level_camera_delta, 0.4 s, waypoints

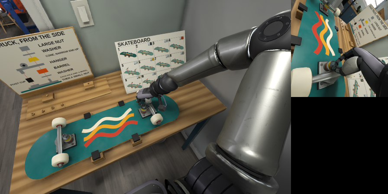R -10 513 352, 0 100 1, -95 0 31, 6, tips 13 26 104, 13 50 105, 6 38 53, -8 36 48. Base. Head -25 52. Camera 637, 0 79 62, 100 0 0

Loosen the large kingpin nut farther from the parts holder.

R501500499499475500494t502515494i502485494m500500500r500499501 B500500500
